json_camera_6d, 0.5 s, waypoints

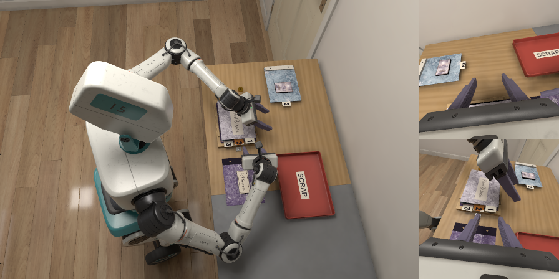R 177 42 1421, -7 -28 96, 100 -7 5, 54. L 249 -86 1482, 67 26 70, 8 90 -42, 74. Base. Camera 2193, 1 -42 -91
{"right": {"position": [0.177, 0.042, 1.421], "rotation": [-0.057, -0.956, -0.288, 0.996, -0.075, 0.050], "gripper": 0.054}, "left": {"position": [0.249, -0.086, 1.482], "rotation": [0.740, -0.339, -0.581, 0.082, 0.903, -0.423], "gripper": 0.074}, "base": [0.000, 0.000, 0.000]}

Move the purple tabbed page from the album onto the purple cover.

{"right": {"position": [0.177, -0.001, 1.444], "rotation": [-0.057, -0.955, -0.292, 0.996, -0.073, 0.045], "gripper": 0.054}, "left": {"position": [0.296, -0.178, 1.539], "rotation": [0.746, -0.340, -0.573, 0.088, 0.902, -0.422], "gripper": 0.074}, "base": [0.000, 0.000, 0.000]}
